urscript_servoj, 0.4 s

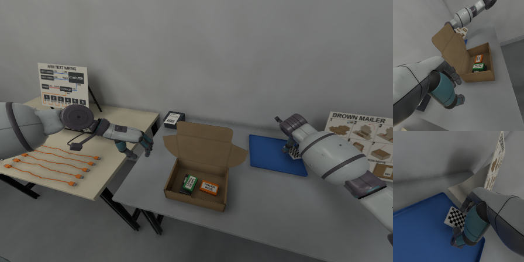R joints 74 38 -52 82 20 -99 95, 832 -378 45, 1 -2 -100, 38 -92 2, 31, tips 23 23 137, 24 93 139, 8 56 78. L joints 60 90 -51 123 112 -40 -44, 527 347 177, 6 -12 -99, -49 86 -13, 32, tips 21 -32 153, 30 -84 155, 6 -85 154. Torso joints 468. Base. Camera 204 20 655, 73 18 -66, 24 -97 0
servoj([1.2846, 0.6690, -0.9146, 1.4381, 0.3491, -1.7309, 1.6646]) # right
rq_move(188) # right
set_thumb([0.023, 0.023, 0.137]) # right
set_index([0.024, 0.093, 0.139]) # right
set_middle([0.008, 0.056, 0.078]) # right
servoj([1.0549, 1.5766, -0.8930, 2.1421, 1.9552, -0.6988, -0.7667]) # left
rq_move(187) # left
set_thumb([0.021, -0.032, 0.153]) # left
set_index([0.030, -0.084, 0.155]) # left
set_middle([0.006, -0.085, 0.154]) # left
set_torso([0.468])
set_base([0.000, 0.000, 0.0000])

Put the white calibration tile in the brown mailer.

servoj([1.2964, 0.7426, -0.8890, 1.6072, 0.3997, -1.7483, 1.5400]) # right
rq_move(221) # right
set_thumb([0.024, 0.036, 0.135]) # right
set_index([0.026, 0.081, 0.135]) # right
set_middle([0.009, 0.056, 0.078]) # right
servoj([1.0545, 1.5776, -0.8934, 2.1437, 1.9546, -0.6976, -0.7661]) # left
rq_move(188) # left
set_index([0.030, -0.084, 0.154]) # left
set_base([0.000, 0.000, -0.0003])
